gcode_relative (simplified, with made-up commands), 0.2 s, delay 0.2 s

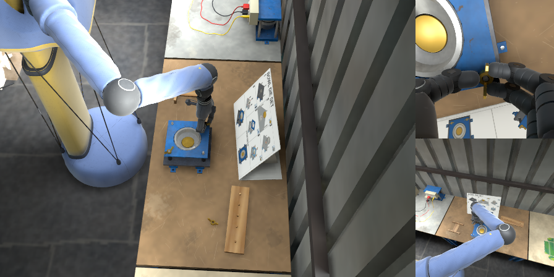R 669 -429 96, 0 -1 -100, 36 93 0, 8, tips 0 -18 158, 15 13 160, -15 13 160. Base. Camera 677 -1592 1811, 0 54 -84, 100 -1 -1

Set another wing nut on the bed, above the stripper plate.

G91 G1 X-0.4 Y0.6 Z2.9 A0.0 B0.0 C-14.2 S11.0
M100 (thumb) 0.0 -3.1 0.9
M100 (index) 0.0 3.6 0.6
M100 (middle) 0.0 3.4 0.6
